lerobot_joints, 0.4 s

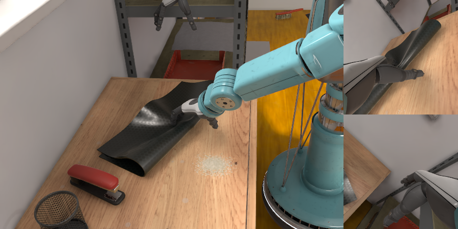R joints 87 5 -80 83 42 -88 75, 566 42 961, 0 0 -100, 100 0 0, 96, tips 15 -12 123, 21 106 124, 4 106 125. L joints 110 79 -138 101 -69 17 145, 452 395 817, 3 -2 -100, -82 57 -4, 80, tips 68 -31 117, 24 -126 114, 4 -125 122. Torso joints 280. Camera 333 1090 1411, 20 -78 -60, -98 -20 -8
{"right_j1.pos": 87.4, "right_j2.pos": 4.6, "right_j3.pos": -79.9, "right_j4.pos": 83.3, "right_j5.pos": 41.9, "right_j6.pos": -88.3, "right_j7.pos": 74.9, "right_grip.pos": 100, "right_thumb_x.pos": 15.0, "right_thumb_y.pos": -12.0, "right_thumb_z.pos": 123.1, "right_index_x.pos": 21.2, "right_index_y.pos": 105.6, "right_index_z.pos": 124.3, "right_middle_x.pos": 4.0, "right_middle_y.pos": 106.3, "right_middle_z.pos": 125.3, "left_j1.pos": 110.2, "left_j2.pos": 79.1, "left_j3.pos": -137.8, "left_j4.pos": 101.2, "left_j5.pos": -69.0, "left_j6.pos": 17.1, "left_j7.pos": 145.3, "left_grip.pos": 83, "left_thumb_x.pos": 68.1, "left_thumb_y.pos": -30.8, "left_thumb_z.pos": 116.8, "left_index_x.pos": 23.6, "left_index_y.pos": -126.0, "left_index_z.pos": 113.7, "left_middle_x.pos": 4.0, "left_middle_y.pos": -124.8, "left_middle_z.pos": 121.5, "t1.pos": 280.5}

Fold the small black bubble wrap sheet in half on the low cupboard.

{"right_j1.pos": 87.4, "right_j2.pos": 4.6, "right_j3.pos": -79.9, "right_j4.pos": 83.3, "right_j5.pos": 41.9, "right_j6.pos": -88.3, "right_j7.pos": 74.9, "right_grip.pos": 100, "right_thumb_x.pos": 15.0, "right_thumb_y.pos": -12.0, "right_thumb_z.pos": 123.1, "right_index_x.pos": 21.2, "right_index_y.pos": 105.6, "right_index_z.pos": 124.3, "right_middle_x.pos": 4.0, "right_middle_y.pos": 106.3, "right_middle_z.pos": 125.3, "left_j1.pos": 110.2, "left_j2.pos": 79.0, "left_j3.pos": -137.8, "left_j4.pos": 101.2, "left_j5.pos": -69.0, "left_j6.pos": 17.1, "left_j7.pos": 145.4, "left_grip.pos": 30, "left_thumb_x.pos": 59.1, "left_thumb_y.pos": -101.9, "left_thumb_z.pos": 75.8, "left_index_x.pos": 26.6, "left_index_y.pos": -142.0, "left_index_z.pos": 98.7, "left_middle_x.pos": 3.9, "left_middle_y.pos": -152.6, "left_middle_z.pos": 102.4, "t1.pos": 280.5}
